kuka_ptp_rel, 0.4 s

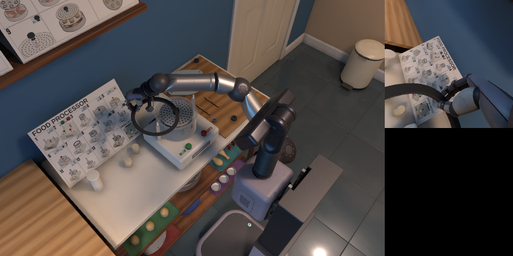R joints 128 7 70 62 -70 -57 31, 594 111 296, 10 7 -99, 90 42 12, 9, tips 12 27 105, 20 48 106, 5 49 105, -8 35 48. Torso joints 628. Base. Camera -143 554 1257, 41 -44 -80, -73 -69 0

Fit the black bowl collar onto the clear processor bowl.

PTP_REL {A1 1.53, A2 11.91, A3 -5.48, A4 10.48, A5 -3.25, A6 3.52, A7 2.77}
GRIP(0.0)
SET_thumb({thumb_x 0.6, thumb_y -1.1, thumb_z 1.0})
SET_index({index_x -0.5, index_y -1.3, index_z -0.8})
SET_middle({middle_x 0.2, middle_y 1.1, middle_z 1.1})
SET_ring({ring_x 0.0, ring_y 1.3, ring_z -1.2})
